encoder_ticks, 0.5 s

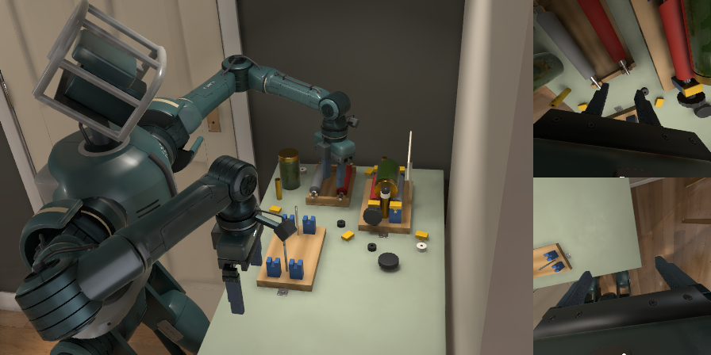R joints 132 51 -108 117 -60 93 -117, 363 -201 271, 0 -1 -100, 0 -100 1, 110. L joints 109 74 -115 101 97 -84 73, 419 403 99, -4 -4 -100, 74 -67 0, 46. Torso joints 383. Base. Camera 635 -919 957, -25 81 -53, 97 23 -9
3555,2624,816,3378,1365,3104,712,110,3288,2889,740,3194,3153,1095,2878,46,383,0,0,2048

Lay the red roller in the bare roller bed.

3555,2624,816,3378,1365,3104,712,110,3249,2920,748,3070,3125,1122,3108,46,383,0,0,2048
